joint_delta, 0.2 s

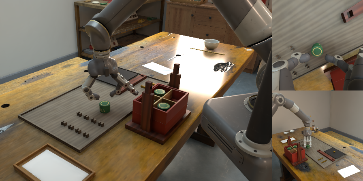R joints -44 38 3 95 -19 57 120, 463 412 72, 0 -4 -100, 8 -100 4, 42, tips 0 -34 158, 30 125 157, 0 31 161, -30 123 158. Torso joints 672. Base. Camera -400 562 567, 84 -27 -47, -29 -96 4

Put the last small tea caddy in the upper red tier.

R499510499502504486505499t500500500i500499501m500500500r500502499 B500500500
